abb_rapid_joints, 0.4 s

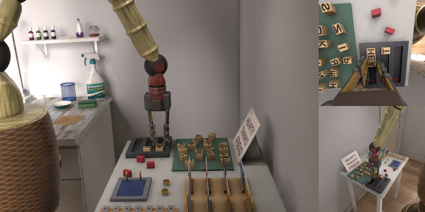R joints -2 26 36 93 1 25 114, 562 17 42, -1 0 -100, -92 39 1, 28. Torso joints 238. Base. Camera 178 -1300 550, 27 92 -27, 95 -30 -6
MoveAbsJ [-1.6,26.2,35.7,93.0,0.7,25.2,113.8], vmax, fine, tool0;
g_MoveTo 28.5;
Set_torso [238.0];
Set_base [0.0,0.0,0.0];

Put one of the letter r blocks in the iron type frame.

MoveAbsJ [-1.6,25.3,35.4,93.4,0.6,26.0,114.0], vmax, fine, tool0;
g_MoveTo 29.7;
Set_base [0.1,0.1,0.0];
